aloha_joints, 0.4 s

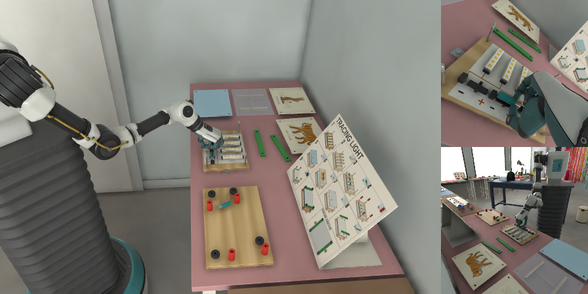R joints 27 -1 66 -27 -66 48, 580 -290 23, 1 1 -100, 74 -67 0, 3, tips 18 34 106, 19 58 107, 7 45 63, -10 43 56, -22 41 51. Torso joints 448. Base. Camera -157 -1098 906, 55 56 -62, 72 -69 1
[0.470, -0.012, 1.145, -0.466, -1.144, 0.841, 0.03, 0.018, 0.034, 0.106, 0.019, 0.058, 0.107, 0.007, 0.045, 0.063, -0.010, 0.043, 0.056, -0.022, 0.041, 0.051, 0.448, 0.000, 0.000, 0.000]

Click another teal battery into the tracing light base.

[0.468, -0.012, 1.119, -0.472, -1.118, 0.857, 0.00, 0.019, 0.038, 0.104, 0.019, 0.054, 0.105, 0.007, 0.045, 0.063, -0.010, 0.042, 0.056, -0.021, 0.041, 0.052, 0.448, 0.000, 0.000, 0.000]
